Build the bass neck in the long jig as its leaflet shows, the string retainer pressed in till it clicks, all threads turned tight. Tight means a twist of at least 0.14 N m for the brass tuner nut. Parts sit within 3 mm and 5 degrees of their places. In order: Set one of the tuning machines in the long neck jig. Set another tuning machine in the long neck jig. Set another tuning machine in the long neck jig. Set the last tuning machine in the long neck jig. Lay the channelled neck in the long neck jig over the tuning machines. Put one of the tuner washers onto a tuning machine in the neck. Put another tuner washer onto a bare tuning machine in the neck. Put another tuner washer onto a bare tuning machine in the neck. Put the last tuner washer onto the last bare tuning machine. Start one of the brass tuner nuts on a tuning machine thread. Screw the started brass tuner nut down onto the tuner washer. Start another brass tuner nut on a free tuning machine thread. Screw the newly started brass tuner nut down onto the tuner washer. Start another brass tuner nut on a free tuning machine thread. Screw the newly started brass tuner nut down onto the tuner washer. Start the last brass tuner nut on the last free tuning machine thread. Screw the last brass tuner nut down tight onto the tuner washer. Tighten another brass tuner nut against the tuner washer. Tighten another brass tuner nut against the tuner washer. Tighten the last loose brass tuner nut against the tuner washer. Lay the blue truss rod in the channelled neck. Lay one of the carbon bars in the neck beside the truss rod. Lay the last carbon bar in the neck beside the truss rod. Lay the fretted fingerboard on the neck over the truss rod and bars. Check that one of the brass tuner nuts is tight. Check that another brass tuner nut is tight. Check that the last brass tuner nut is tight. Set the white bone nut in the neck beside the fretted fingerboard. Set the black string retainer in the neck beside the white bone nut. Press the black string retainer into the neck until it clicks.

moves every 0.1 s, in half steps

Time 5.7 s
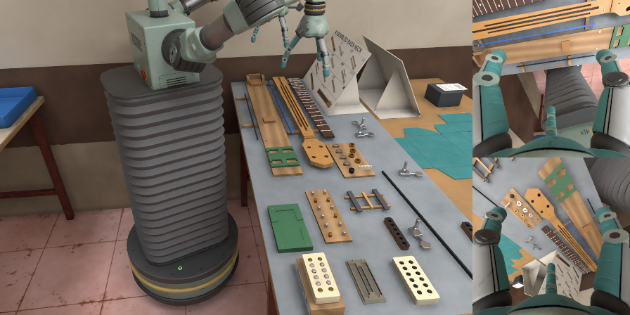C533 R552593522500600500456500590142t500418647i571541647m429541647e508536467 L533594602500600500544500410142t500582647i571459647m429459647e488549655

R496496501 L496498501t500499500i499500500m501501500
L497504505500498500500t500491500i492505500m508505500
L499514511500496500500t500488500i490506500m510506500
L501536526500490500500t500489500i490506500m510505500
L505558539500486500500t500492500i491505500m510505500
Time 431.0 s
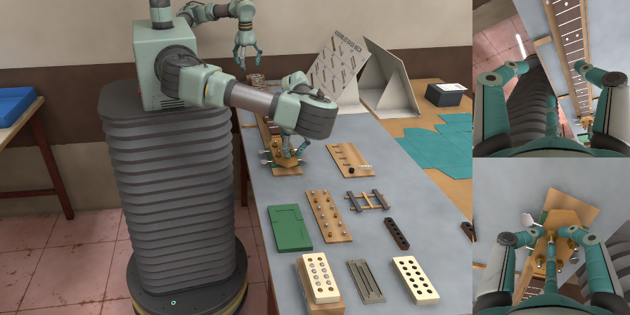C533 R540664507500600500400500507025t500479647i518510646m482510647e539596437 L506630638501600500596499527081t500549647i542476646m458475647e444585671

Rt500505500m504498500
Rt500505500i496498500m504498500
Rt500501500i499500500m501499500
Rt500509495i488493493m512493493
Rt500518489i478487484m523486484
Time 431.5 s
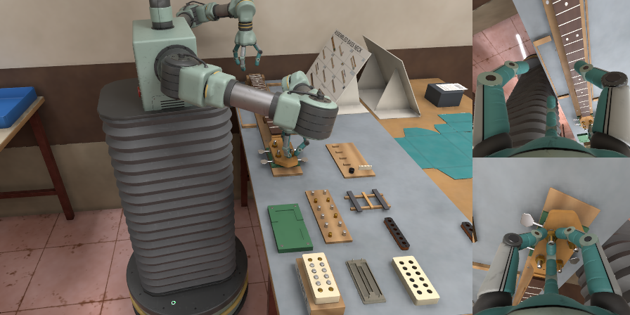C533 R540664507500600500400500507015t500485646i513508646m486508646e539596437 L506630638501600500596499527081t500549647i542476646m458475647e444585671

Rt500524485i472484478m529483477
Rt500522486m528484478
Ri474484480m528484479
hold
Rt500521487
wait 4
R496494498
hold
hold
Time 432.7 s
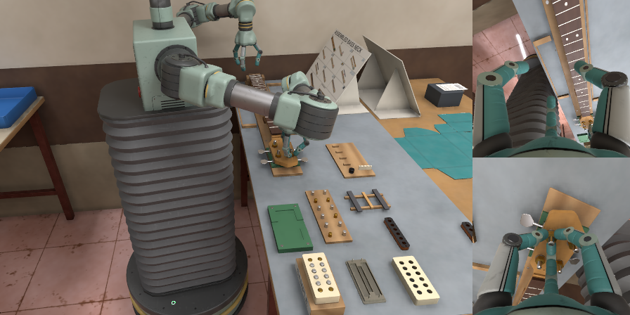C533 R540664507500600500400500507012t500486645i512507645m487507645e539596437 L506630638501600500596499527081t500549647i542476646m458475647e444585671

R496494498500510500500
R496494498500522500500
R497494497500532500500
R497494497500532500500
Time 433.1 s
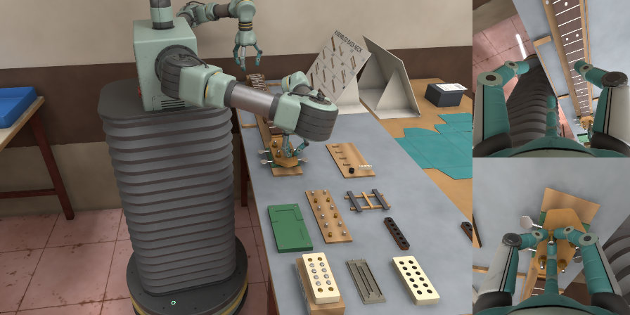C533 R540664507500600500402500519012t500486645i513506645m488508645e539597437 L506630638501600500596499527081t500549647i542476646m458475647e444585671

R497494497500524500500t500522487i472487480m526483479
hold
Rm525481480
hold
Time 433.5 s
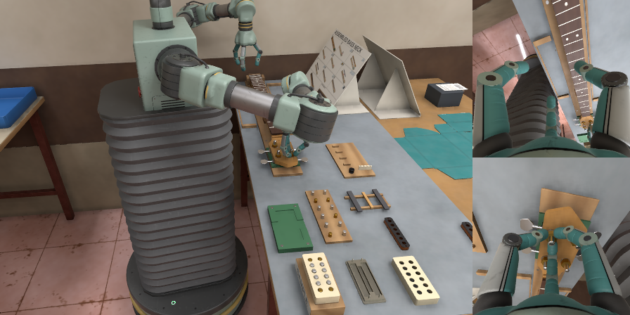C533 R540664507500600500403500526013t500486645i514505645m489509645e539598437 L506630638501600500596499527081t500549647i542476646m458475647e444585671

hold
R497496497501516502500i471489480m524480480
R497496497501530502500
R497496497500530500500
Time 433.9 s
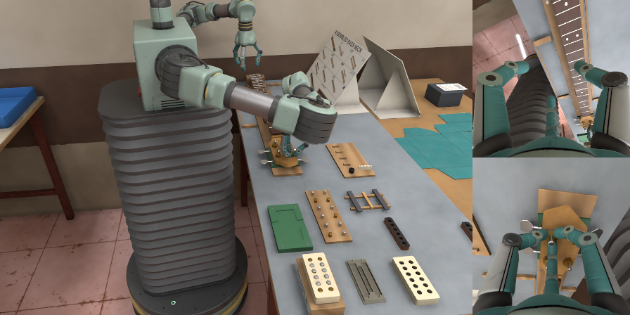C533 R540664507500600500405500532013t500486645i514505645m489509645e539598437 L506630638501600500596499527081t500549647i542476646m458475647e444585671

hold
hold
Ri470490480m523479480
hold
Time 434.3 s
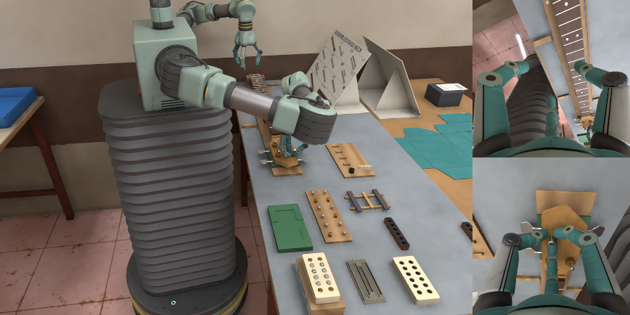C533 R540664507500600500408500539013t500486645i514505645m489509645e539599437 L506630638501600500596499527081t500549647i542476646m458475647e444585671

R497494497501504502500
R497494497501516502500
R497494497500530500500i470490480m523478479
R497496497500528500500
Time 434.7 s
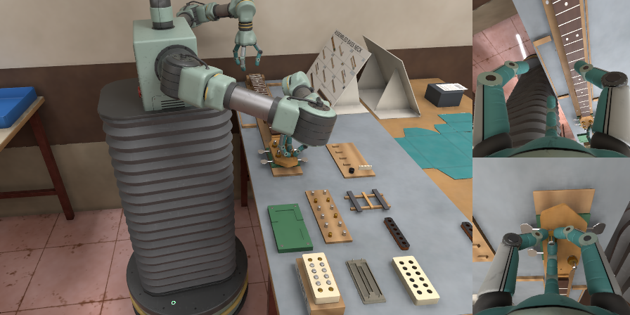C533 R540664507500600500412500548013t500486645i514505645m489509645e539600437 L506630638501600500596499527081t500549647i542476646m458475647e444585671

hold
Rt501522487i468492479m522477479
hold
hold
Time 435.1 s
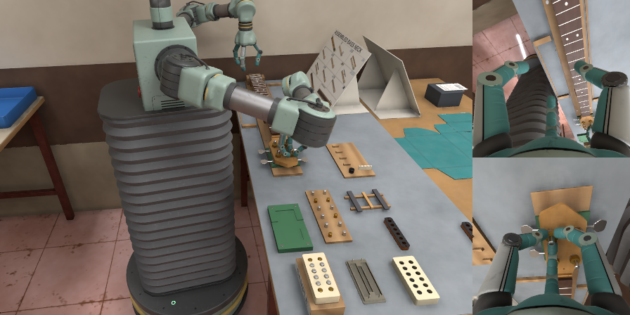C533 R540664507500600500414500551013t500486645i514505645m489509645e538600437 L506630638501600500596499527081t500549647i542476646m458475647e444585671

R497494497500512500500
R497494497500520500500t501522487i468492479m522476479
R497496497500520500500
hold
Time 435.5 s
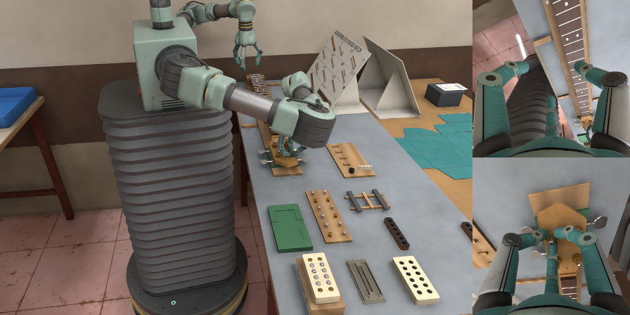C533 R540664507500600500418500557013t500486645i514505645m489509645e538601437 L506630638501600500596499527081t500549647i542476646m458475647e444585671

R497496497500506500500
Rt501522487i467494479m521474479
hold
Rt501517490i475492484m519482484
Rt500506497i491498496m506493496
Rt500499500i500501500m499500500
Rt500498500i501502500m498501500
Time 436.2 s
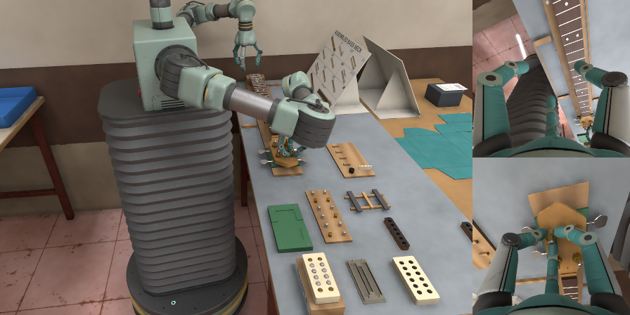C533 R540664507500600500419500559017t500484646i516505645m488511646e538601437 L506630638501600500596499527081t500549647i542476646m458475647e444585671

R497496497t500497500i502502500m497501500
Ri502502500
Rm498500500
hold
Rt500499500i501502500m498500500
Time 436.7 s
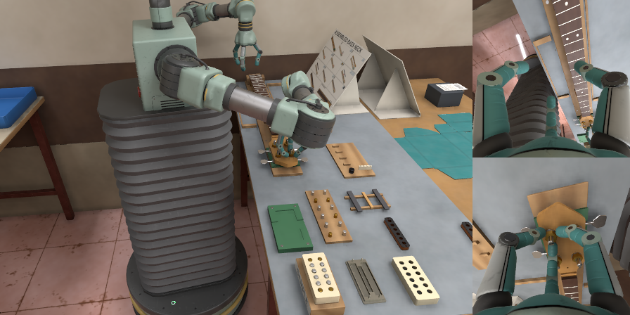C533 R540664507500600500420500559022t500481646i518507645m485511646e538601437 L506630638501600500596499527081t500549647i542476646m458475647e445585671

R497496497t500498501i501503501m497500501
R497494497t500498501m497500501
Rt500498501i501502501
Rm498500500
